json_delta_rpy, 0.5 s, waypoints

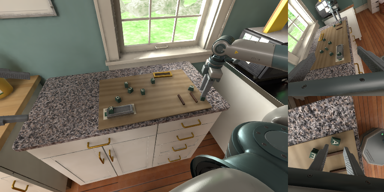R 386 -611 70, 0 0 -100, -73 68 0, 46. L 527 100 300, -3 -89 -46, -92 21 -34, 128. Base. Camera 123 -46 554, 60 -39 -70, -54 -84 0

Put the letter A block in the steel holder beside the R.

{"right": {"position": {"x": -5.4, "y": -12.5, "z": -3.1}, "rotation": {"roll": 0.0, "pitch": 0.0, "yaw": -5.4}}, "left": {"position": {"x": 0.1, "y": 0.1, "z": -0.3}, "rotation": {"roll": -0.1, "pitch": 0.0, "yaw": 0.0}}, "base": {"forward": 0.0, "left": 0.1, "turn_left": 0.0}}
